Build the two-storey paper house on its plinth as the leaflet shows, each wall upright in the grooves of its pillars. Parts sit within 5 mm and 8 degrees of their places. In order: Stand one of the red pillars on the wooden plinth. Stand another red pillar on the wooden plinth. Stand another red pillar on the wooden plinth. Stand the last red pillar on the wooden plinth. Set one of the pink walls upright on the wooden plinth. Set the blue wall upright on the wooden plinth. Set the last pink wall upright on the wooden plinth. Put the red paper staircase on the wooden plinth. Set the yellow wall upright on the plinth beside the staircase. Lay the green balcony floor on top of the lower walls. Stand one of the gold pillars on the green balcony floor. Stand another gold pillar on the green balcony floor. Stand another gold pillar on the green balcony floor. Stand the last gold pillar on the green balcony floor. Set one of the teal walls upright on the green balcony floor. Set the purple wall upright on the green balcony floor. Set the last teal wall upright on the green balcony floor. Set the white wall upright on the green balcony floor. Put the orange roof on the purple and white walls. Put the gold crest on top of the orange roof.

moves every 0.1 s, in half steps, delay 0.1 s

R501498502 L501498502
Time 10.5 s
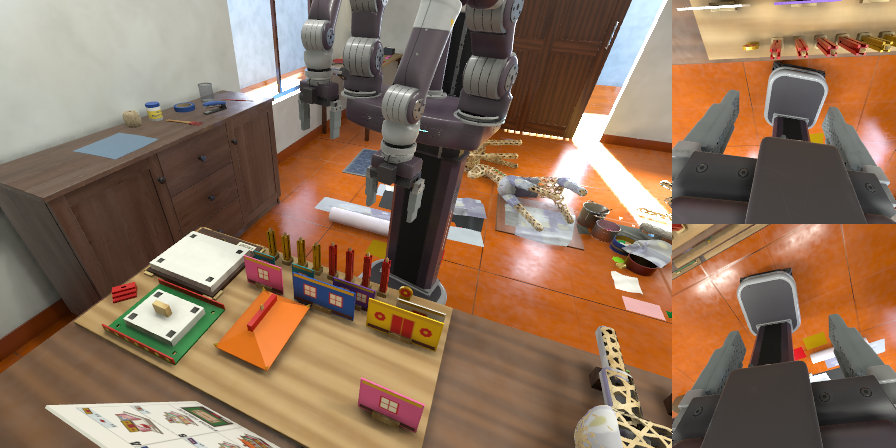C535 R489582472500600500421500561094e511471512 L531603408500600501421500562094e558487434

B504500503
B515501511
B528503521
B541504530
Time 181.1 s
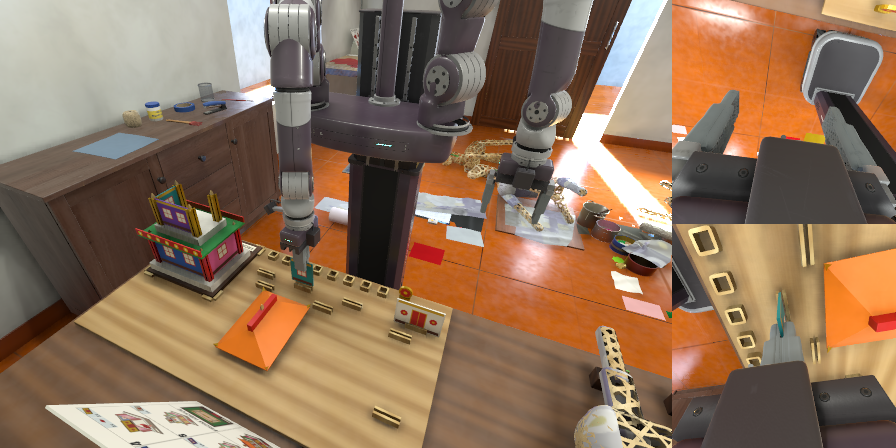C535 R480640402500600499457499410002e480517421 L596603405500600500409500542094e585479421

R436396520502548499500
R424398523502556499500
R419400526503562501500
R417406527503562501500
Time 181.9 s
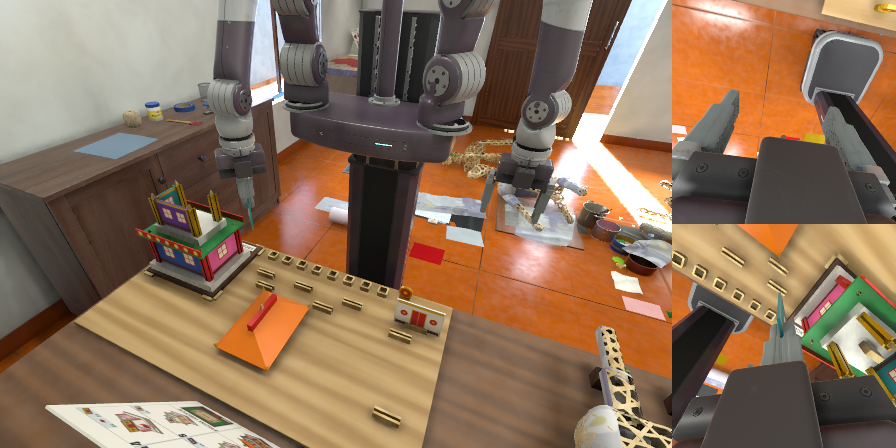C535 R448599410500600499405500470002e463484444 L596603405500600499409500542094e585479421

R414430526503564501500
R416438525503562501500
R415450523501562502500
R422468522501558502500
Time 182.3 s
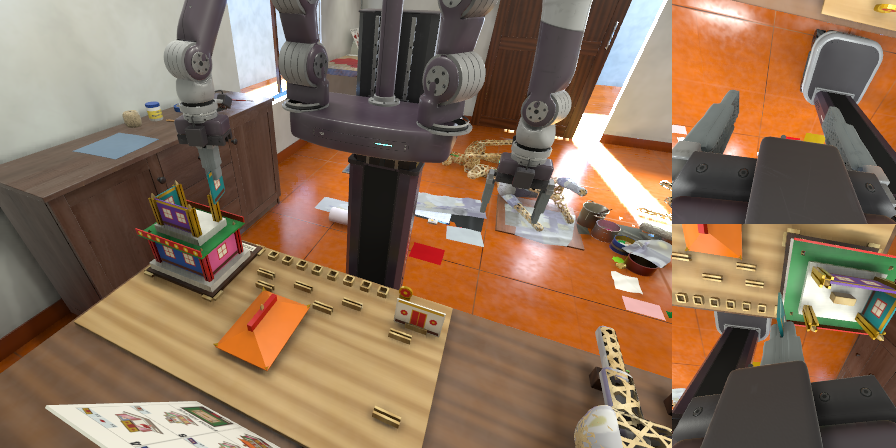C535 R431585415500600499401500515002e458477454 L596603405500600499409500542094e585479421

R441496517501544502500
R465520511501526502500
R485518506501512502500
R495506503
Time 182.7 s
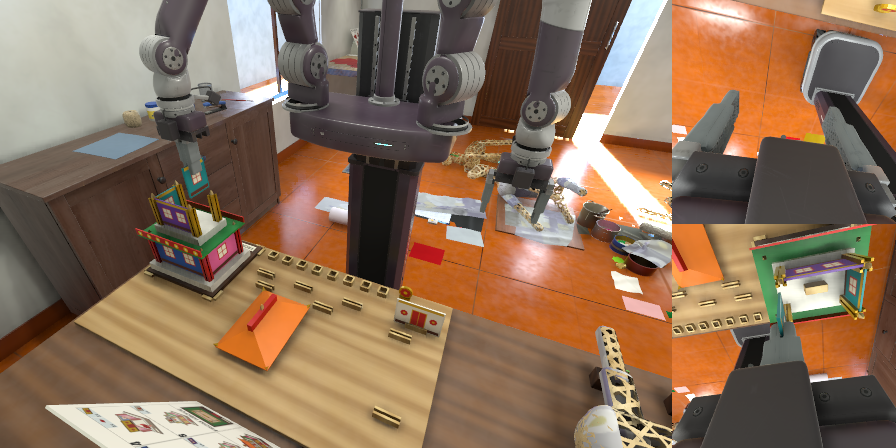C535 R420586418500600500409500542002e452479455 L596603405500600499409500541094e585479421

hold
hold
hold
R500502500
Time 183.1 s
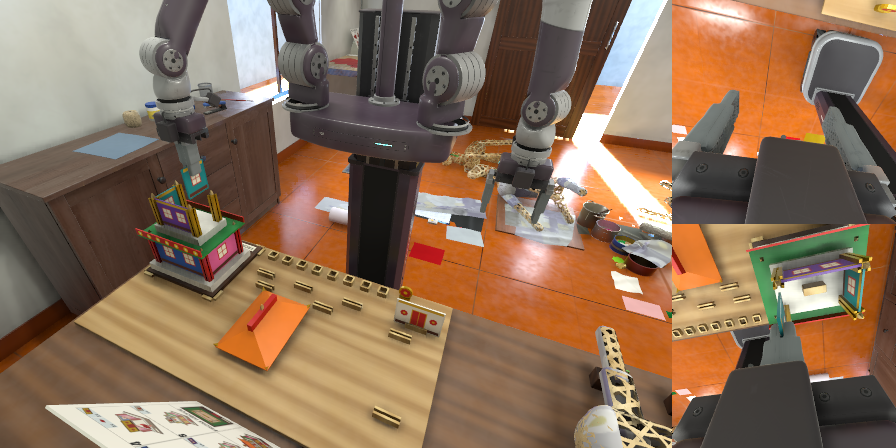C535 R420586418499600500409499542002e452479455 L596603405500600499409500542094e585479421

R502504499
R502508499
R501508502
R501508502
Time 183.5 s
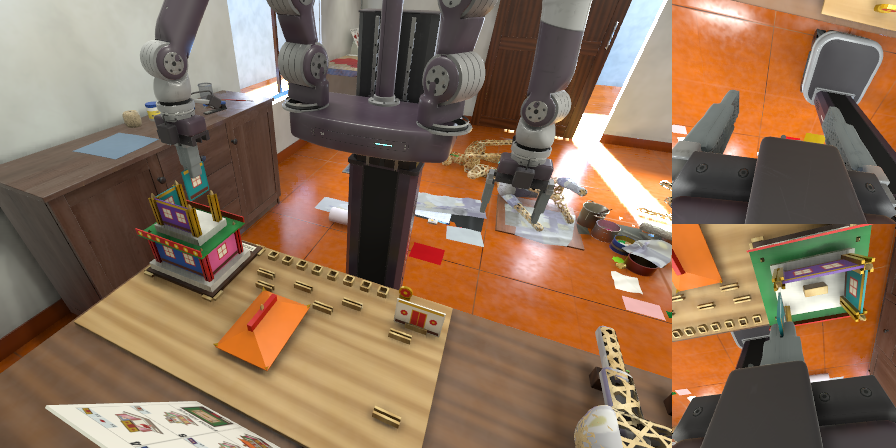C535 R420587418499600500409500542002e451479454 L596603405500600499409500542094e585479421

R501508502
R501508502
R499508503
R498508501
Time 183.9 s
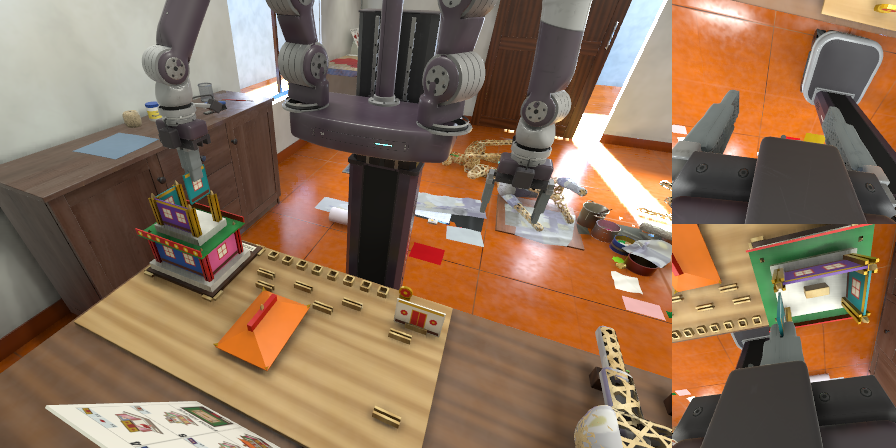C535 R420589418499600500409500542002e451480454 L596603405500600499409500542094e585479421

R500508500
R501508502
R501508502
hold
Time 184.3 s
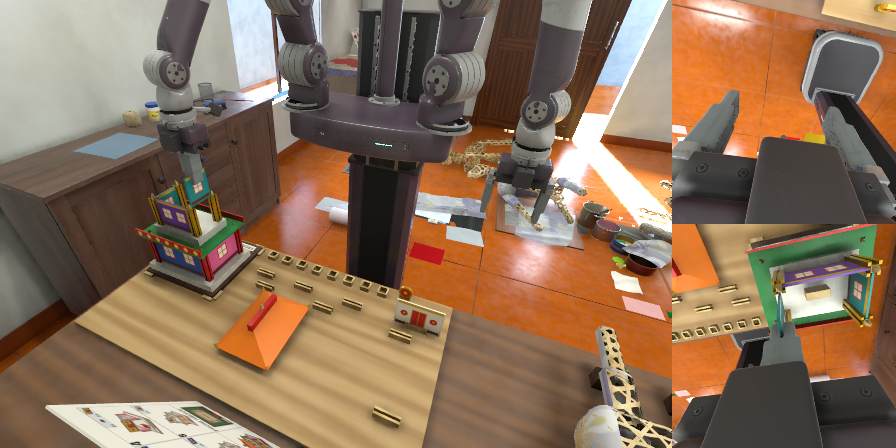C535 R420591418499600500409500542002e450481453 L596603405500600499409500542094e585479421

hold
R499500503
hold
R501502502
R501518502
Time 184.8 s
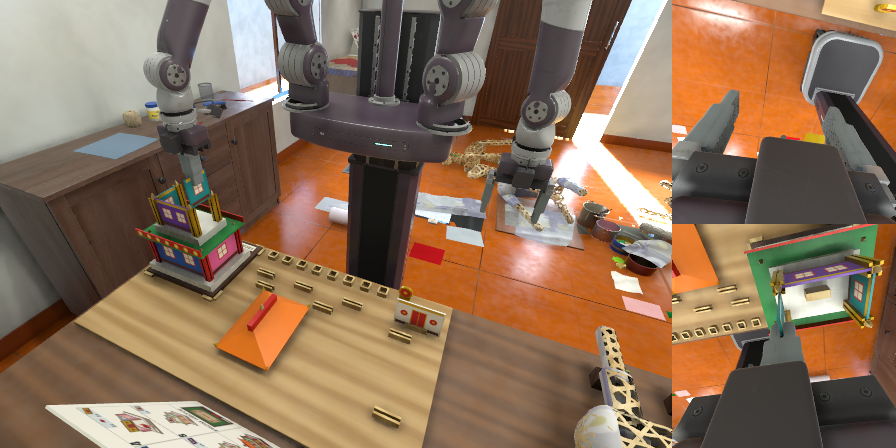C535 R420592418499600500409500542002e450482452 L596603405500600499409500542094e585479421

R501536502
R500548500
R500552500
R501552502
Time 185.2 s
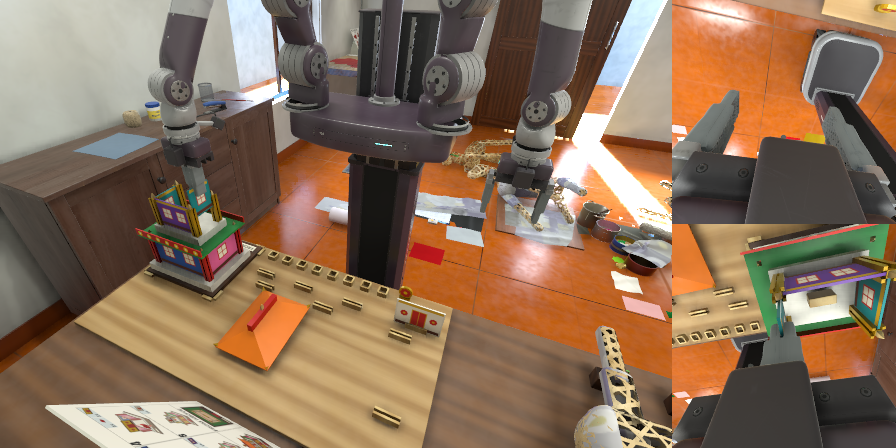C535 R420600418500600500409500542002e447486449 L596603405500600499409500542094e585479421

R501546502
R501532502
R501518502
R499506503
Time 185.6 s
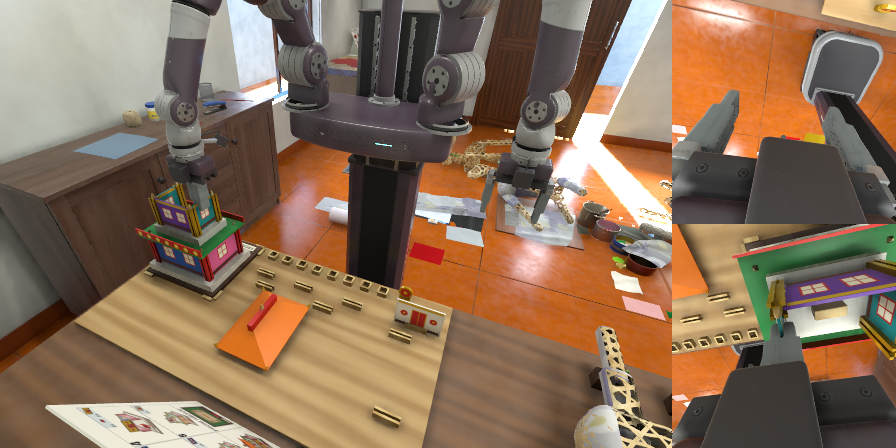C535 R420609418500600500409500542002e444492445 L596603405500600499409500542094e585479421

R499502503500500500518
hold
hold
hold
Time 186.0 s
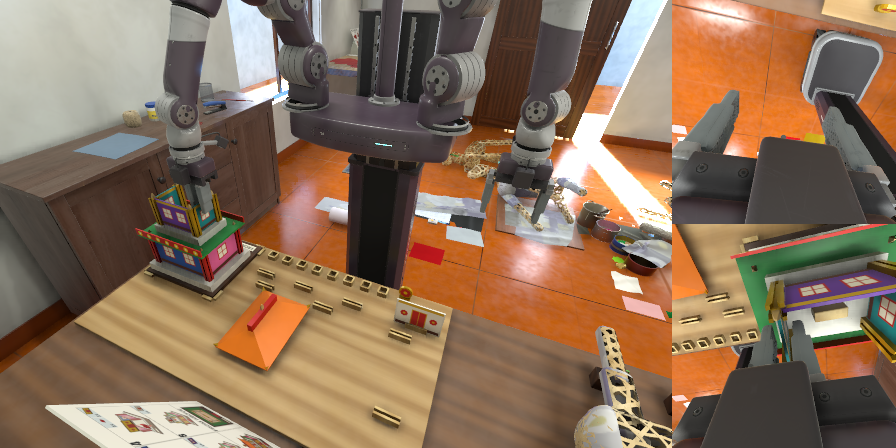C535 R420610418500600500409500542020e443493445 L596603405500600499409500542094e585479421

hold
hold
R501474502
R506448499500498500500
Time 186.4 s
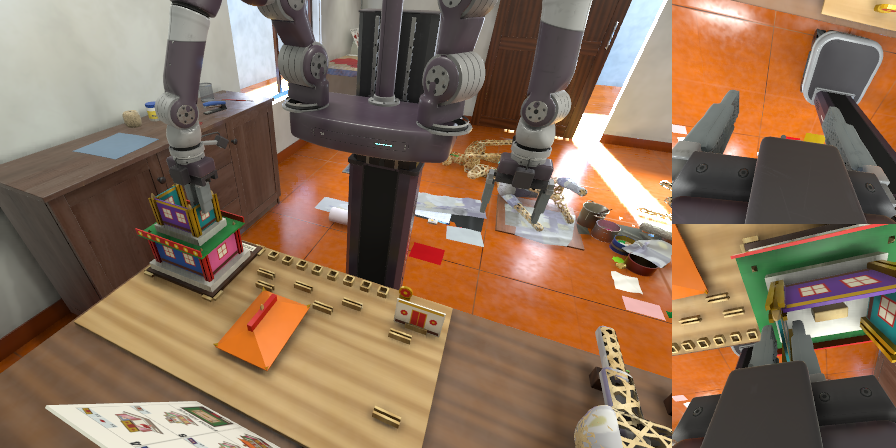C535 R420609418500600500409500542020e443493445 L596603405500600499409500542094e585479421

R533432490500488500500
R566434480499476498500
R597460466497466499500
R618492457500458500500
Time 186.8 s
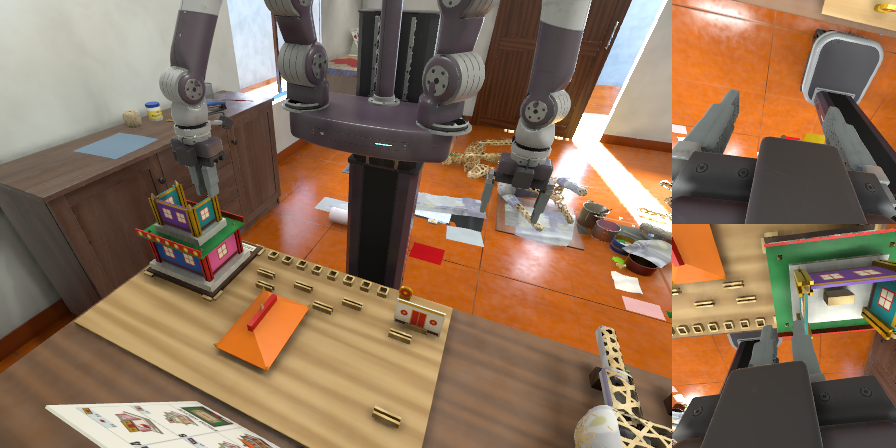C535 R429596414499600499405500531020e451484449 L596603405500600499409500542094e585479421

R626512456500456500500
R626520456499456498500
R626526456499454498500e562522468 Le502500499
R627530455497454499504
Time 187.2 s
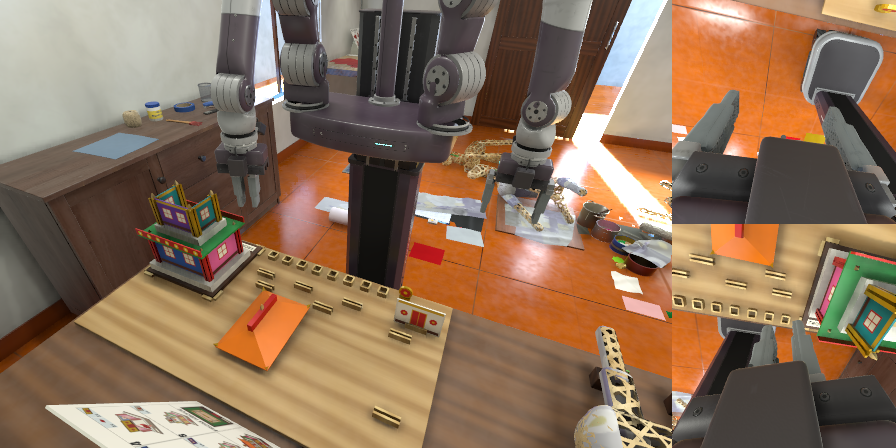C535 R456599405498600499400498499020e465483444 L596603405500600499409500542094e585479421

R626532456497456499500
R624536456499456498500
R624538456498454496500
R624540456498454496500
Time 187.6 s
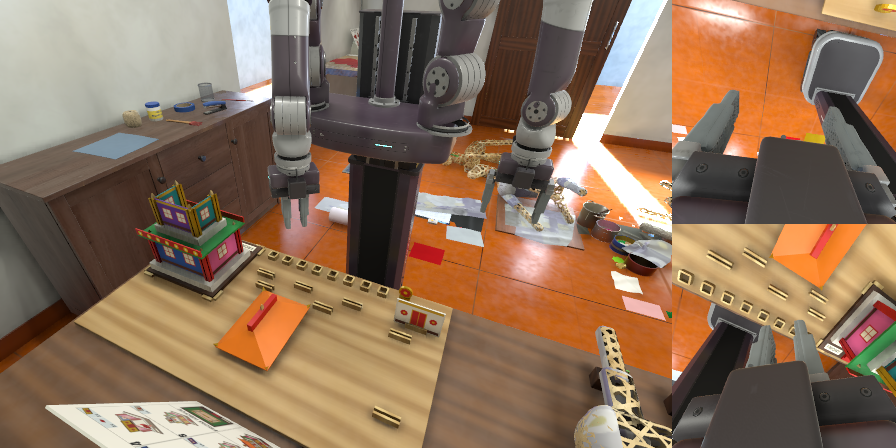C535 R482606395498600498406497467024e479490436 L596603405500600499409500542094e585479420

R624542456497456499500
R621544456497456499500
R622546457497456499500
R619546457497458499500
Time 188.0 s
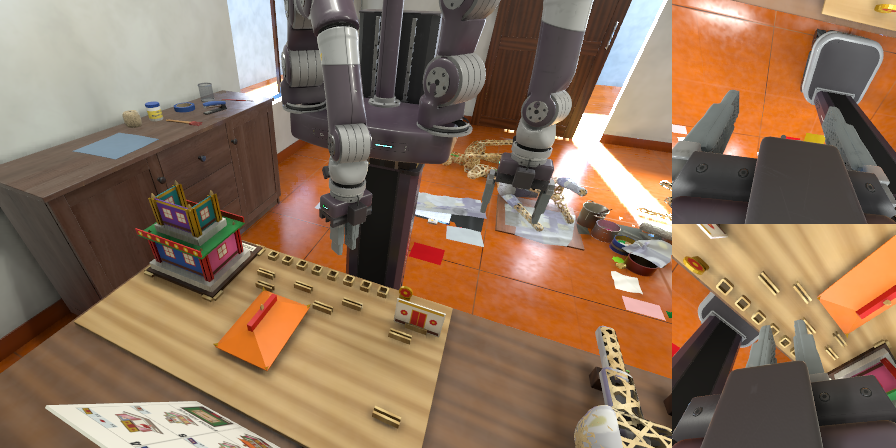C535 R508615386498600497421496439024e495500428 L596603405500600499409500542094e585479420

R619550457497458499500
R618554457497458499500
R614560459497458499500
R605560464497462499500
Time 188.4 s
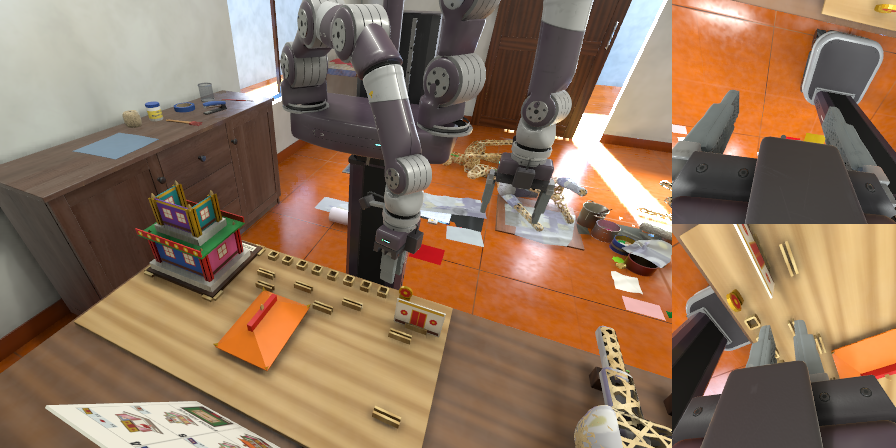C535 R533626377497600496443495418024e510517423 L596603405500600499409500542094e585478421

R578554476499472498500
R548546484499482498500
R521526493
R506510499496498497500
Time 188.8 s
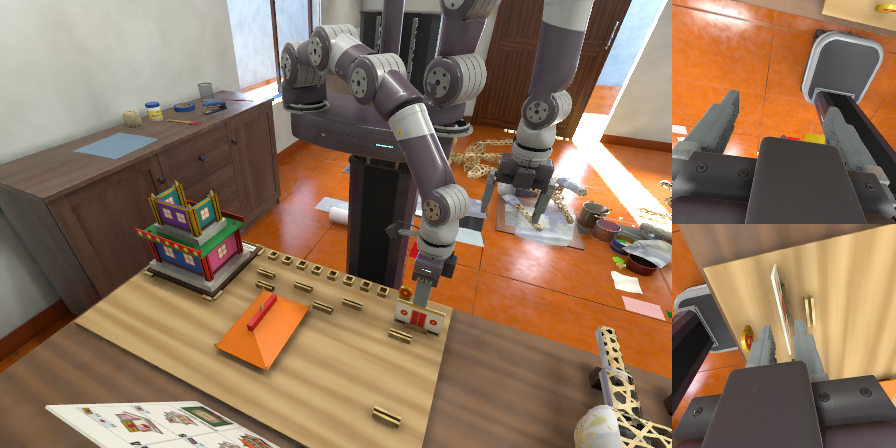C535 R548637372497600496459496409024e519536421 L596603405500600499409500542094e585478421

hold
hold
hold
hold
R498514501
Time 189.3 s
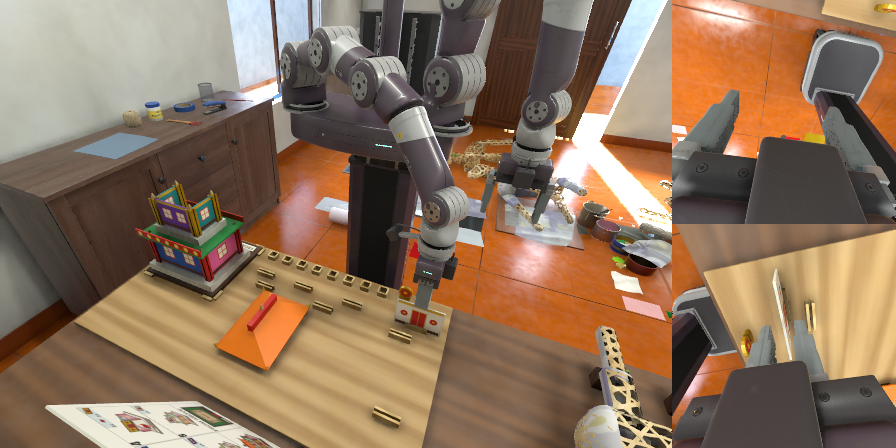C535 R548638371499600495459495409024e520537421 L596603405500600499409500542094e585478421

R498530501
R496540502
R497536499
R498524501
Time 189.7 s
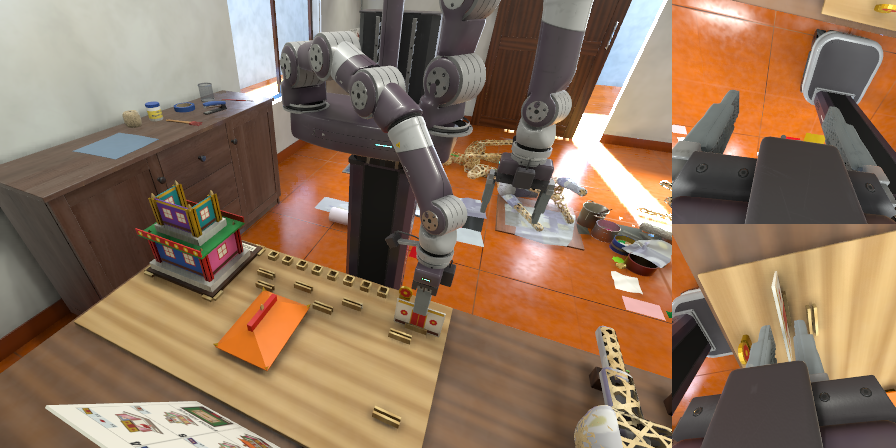C535 R548643371498600495459495409024e520543421 L596603405500600499409500542094e585478421

hold
hold
hold
hold
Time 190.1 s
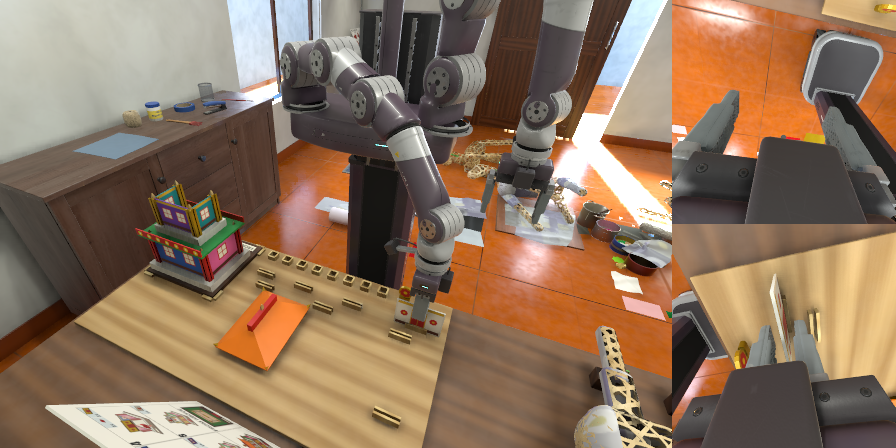C535 R548646371499600495459495409024e520546420 L596603405500600499409500542094e585478421

R498498501500500500476
hold
hold
hold
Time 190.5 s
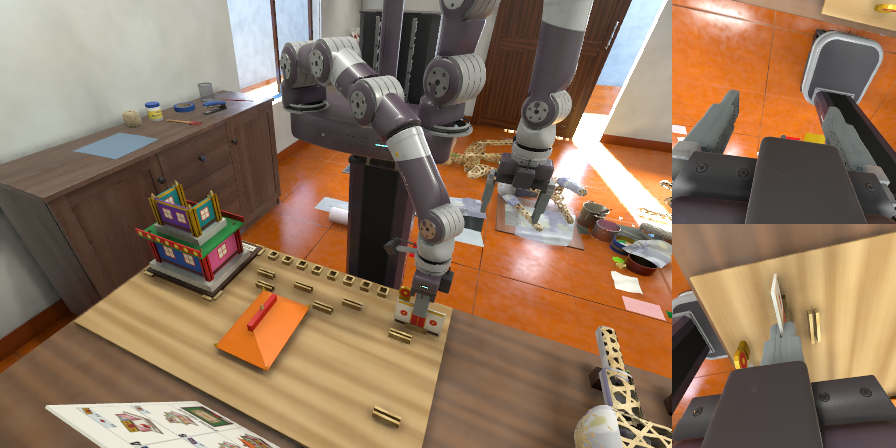C535 R548646371499600495459495409002e520546420 L596603405500600499409500542094e585478421

hold
hold
R501474502
R496446505
R470422516
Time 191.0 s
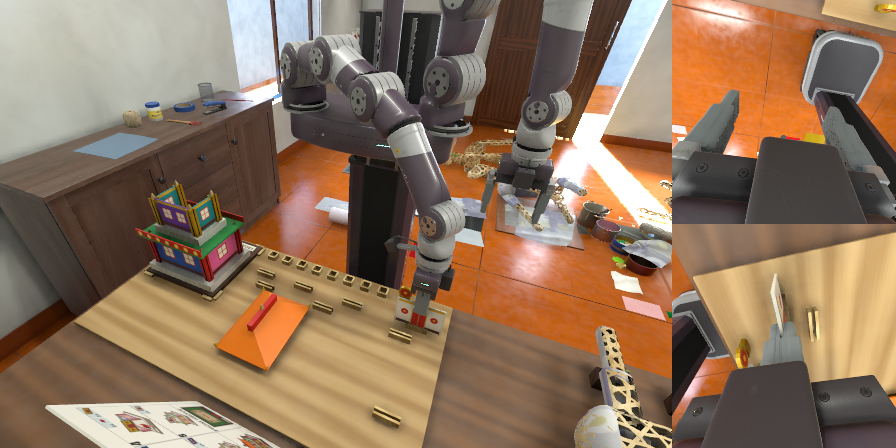C535 R548643371499600495459495409002e520544420 L596603405500600499409500542094e585478421

R440412528
R419412539503500501500
R405420547
R396428551
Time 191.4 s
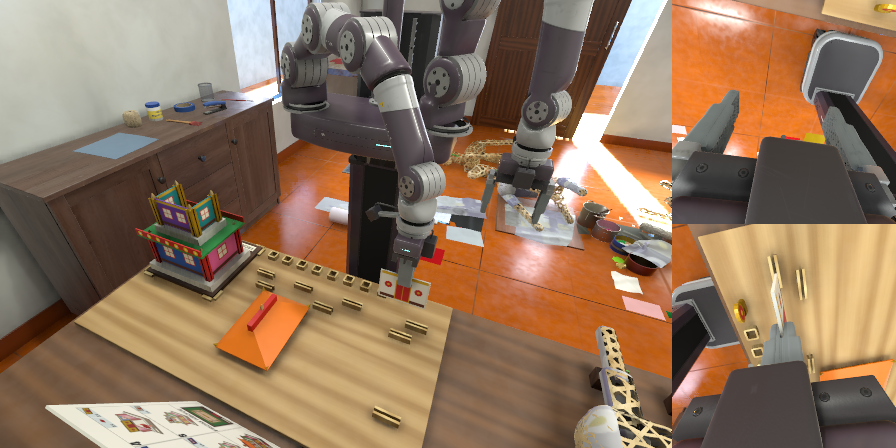C535 R535626377500600494459494409002e514521422 L596603405500600500409500542094e585478421

R394434552
R391438551505500502500
R391440551
R388442553
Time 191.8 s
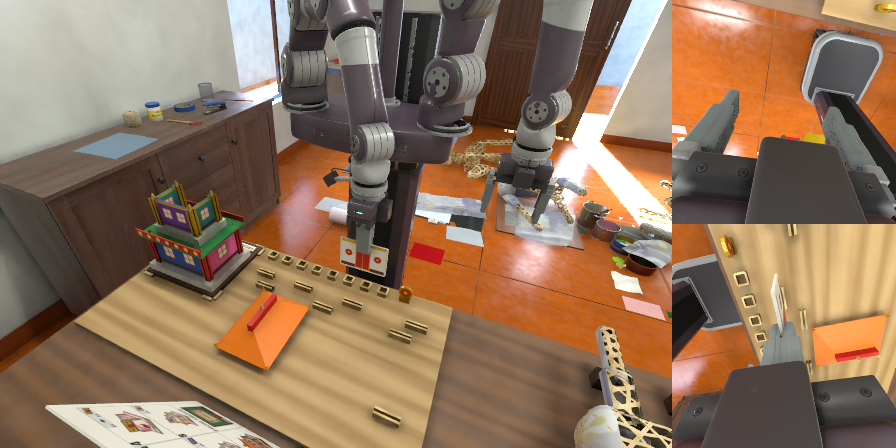C535 R513612386500600495459496409002e501502428 L596603405500600500409500542094e585479420

R389446555
R391448554503500501500
R388448553
R386450554503500501500
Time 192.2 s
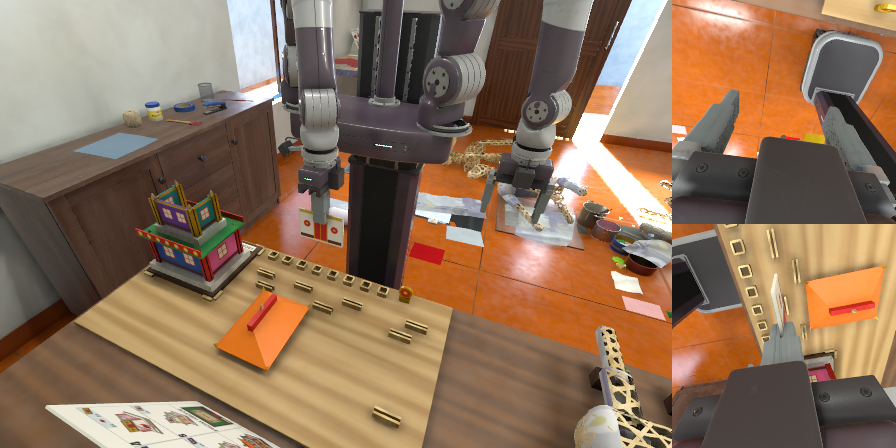C535 R490601397500600496459496409002e486488438 L596603405500600500409500542094e585479420

R386452554
R386454554
R384456555504500503500
R384458555
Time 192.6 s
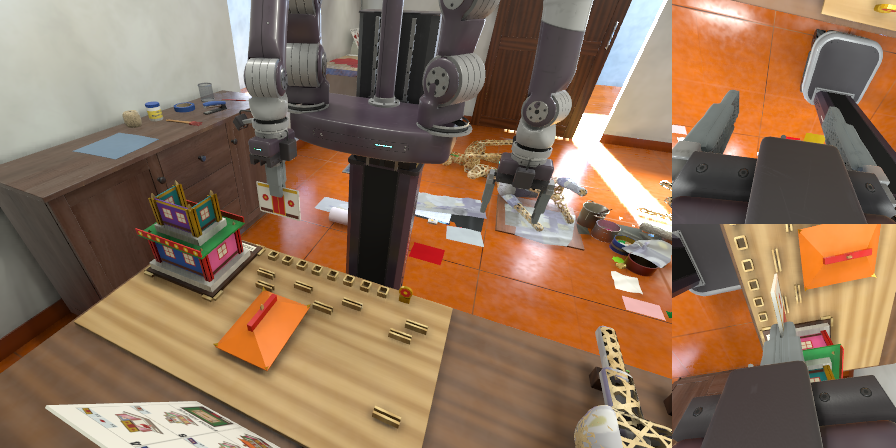C535 R466591407501600496459497409002e474479449 L596603405500600499409500542094e585479420

R384460555504502503500
R384462555
R384464555504500503500
R382470554
